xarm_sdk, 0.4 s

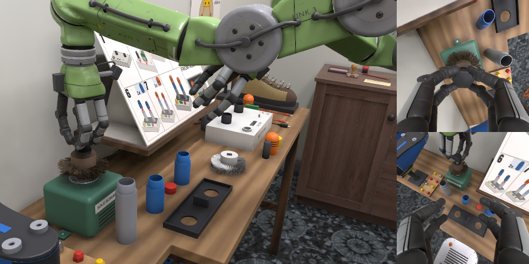R 473 110 264, 56 28 -78, 45 -90 0, 64, tips 18 -40 147, 18 40 147, -18 40 147, -18 -40 147. L 673 232 184, 0 0 -100, -92 40 0, 12, tips 19 14 144, 18 -14 144, -18 -16 145, -18 17 145. Base. Camera 239 798 492, 30 -88 -38, -93 -35 7
right.set_servo_cartesian([472.6, 109.8, 263.7, -180.0, -38.8, 26.5])
right.set_gripper_position(430)
right.move_thumb(18.4, -39.9, 146.6)
right.move_index(18.4, 39.9, 146.8)
right.move_middle(-18.4, 39.8, 146.8)
right.move_ring(-18.4, -39.8, 146.8)
left.set_servo_cartesian([673.3, 231.5, 183.8, 180.0, -0.1, -113.8])
left.set_gripper_position(83)
left.move_thumb(19.3, 14.4, 144.1)
left.move_index(18.4, -13.9, 144.4)
left.move_middle(-18.4, -16.1, 145.1)
left.move_ring(-18.4, 17.2, 145.2)
base.move(0.0, 0.0, 0.0)

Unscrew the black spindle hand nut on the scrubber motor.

right.set_servo_cartesian([472.2, 109.8, 263.9, -179.9, -38.8, 26.4])
right.set_gripper_position(433)
right.move_thumb(18.4, -40.1, 146.7)
right.move_index(18.4, 40.2, 146.8)
right.move_middle(-18.4, 40.2, 146.8)
right.move_ring(-18.4, -40.1, 146.8)
left.set_servo_cartesian([673.3, 231.1, 185.6, 180.3, -0.2, -70.3])
left.set_gripper_position(121)
left.move_thumb(19.5, 17.6, 144.5)
left.move_index(18.4, -17.3, 145.0)
left.move_middle(-18.4, -18.9, 145.7)
left.move_ring(-18.4, 19.7, 145.6)
base.move(0.0, 0.1, 0.0)
